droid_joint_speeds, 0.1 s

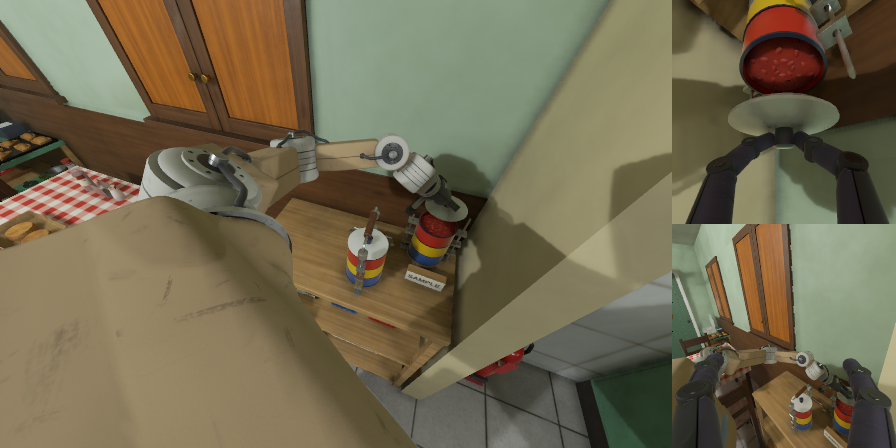R joints 94 33 -38 125 -49 10 -143, 277 20 1482, 5 99 -10, 99 -6 -12, 126, tips 0 -74 146, 0 74 147. L joints 54 50 -54 92 -43 -40 5, 591 350 1035, 74 -3 -67, 3 100 0, 17, tips 0 17 145, 0 -16 146. Torso joints 618. Base. Head 60 47. Camera 57 70 1487, 34 59 -73, 87 -50 0

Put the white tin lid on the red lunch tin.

[0.00, 0.00, 0.00, 0.00, 0.00, 0.00, 0.00, 0.00, 0.000, 0.000, 0.000, 0.000, 0.000, 0.000, -0.09, 0.00, -0.07, -0.02, 0.20, -0.02, -0.13, 0.98, 0.000, 0.000, 0.000, 0.000, 0.000, 0.000, 0.000, 0.000, 0.000, 0.00, 0.00, 0.00]
